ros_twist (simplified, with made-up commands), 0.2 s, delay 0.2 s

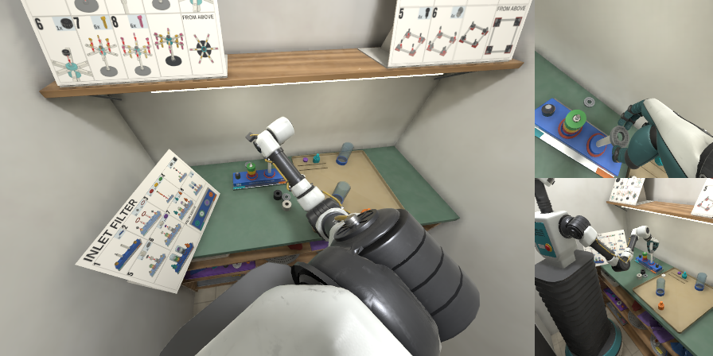R 514 -427 174, 0 0 -100, 89 -46 0, 34, tips 14 21 124, 24 70 125, 6 70 125, -10 41 61, -22 41 55. Base. Head -38 50. Camera 53 -52 720, 50 -39 -77, -62 -79 0

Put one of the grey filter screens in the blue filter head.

twist: {linear: {x: 0.000, y: 0.000, z: -0.030}, angular: {x: 0.00, y: 0.00, z: 0.00}}
gripper: {position: 0.020}
thumb: {thumb_x: 0.000, thumb_y: 0.000, thumb_z: 0.000}
index: {index_x: 0.000, index_y: 0.000, index_z: 0.000}
middle: {middle_x: 0.000, middle_y: 0.000, middle_z: 0.000}
ring: {ring_x: 0.000, ring_y: 0.000, ring_z: 0.000}
little: {little_x: 0.000, little_y: 0.000, little_z: 0.000}
cmd_vel: {linear: {x: 0.000, y: 0.000}, angular: {z: 0.00}}
head: {pan: 0.00, tilt: 0.00}
